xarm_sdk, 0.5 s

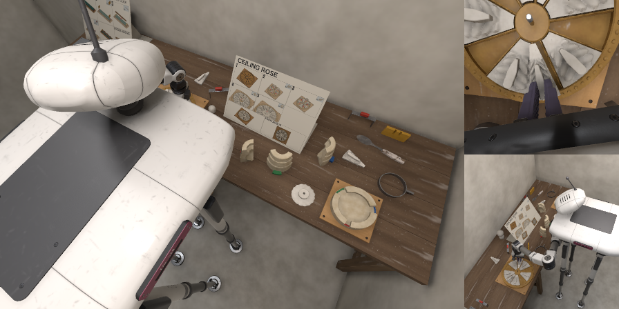R 502 288 76, -5 13 -99, 95 32 0, 11. Base. Camera 29 -345 965, 36 29 -89, 50 -86 -7
arm.set_servo_cartesian([501.9, 288.3, 76.0, -179.8, -7.8, 108.9])
arm.set_gripper_position(82)
base.move(0.0, 0.0, 0.0)

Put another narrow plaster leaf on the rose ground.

arm.set_servo_cartesian([504.1, 289.9, 69.6, -179.8, -7.8, 108.9])
arm.set_gripper_position(0)
base.move(-0.2, -0.2, 0.0)
